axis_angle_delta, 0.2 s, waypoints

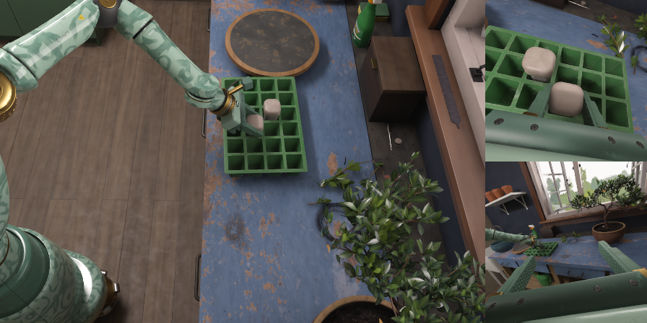R 399 3 1224, 36 93 -7, 93 -36 -2, 110. L 346 744 953, 48 51 -72, 74 -68 0, 48. Camera 810 151 1995, -34 40 -85, 71 70 4

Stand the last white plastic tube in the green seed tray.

left position: 0.0 -0.1 0.0; gripper: 7.6
